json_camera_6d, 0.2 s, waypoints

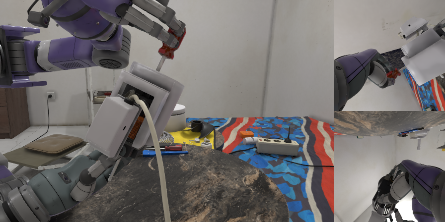R -62 53 364, 73 -67 -13, 22 4 98, 75, tips 23 4 124, 21 95 125, 4 94 125, -13 93 122. L 1 -110 349, 79 37 48, -40 -27 88, 19, tips 15 -30 124, 24 -64 125, 6 -64 125, -10 -43 55. Camera 375, 2 -97 -23
{"right": {"position": [-0.062, 0.053, 0.364], "rotation": [0.648, 0.741, -0.178, 0.217, 0.044, 0.975], "gripper": 0.075, "thumb": [0.023, 0.004, 0.124], "index": [0.021, 0.095, 0.125], "middle": [0.004, 0.094, 0.125], "ring": [-0.013, 0.093, 0.122]}, "left": {"position": [0.001, -0.110, 0.349], "rotation": [-0.457, 0.887, 0.068, -0.400, -0.273, 0.875], "gripper": 0.019, "thumb": [0.015, -0.030, 0.124], "index": [0.024, -0.064, 0.125], "middle": [0.006, -0.064, 0.125], "ring": [-0.010, -0.043, 0.055]}}

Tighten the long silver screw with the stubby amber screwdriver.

{"right": {"position": [-0.062, 0.051, 0.364], "rotation": [0.650, 0.739, -0.178, 0.218, 0.043, 0.975], "gripper": 0.061, "thumb": [0.019, 0.062, 0.106], "index": [0.021, 0.057, 0.122], "middle": [0.004, 0.074, 0.123], "ring": [-0.012, 0.084, 0.122]}, "left": {"position": [0.000, -0.109, 0.349], "rotation": [-0.457, 0.887, 0.068, -0.400, -0.273, 0.875], "gripper": 0.004, "thumb": [0.016, -0.045, 0.120], "index": [0.022, -0.055, 0.123], "middle": [0.006, -0.058, 0.122], "ring": [-0.010, -0.043, 0.055]}}
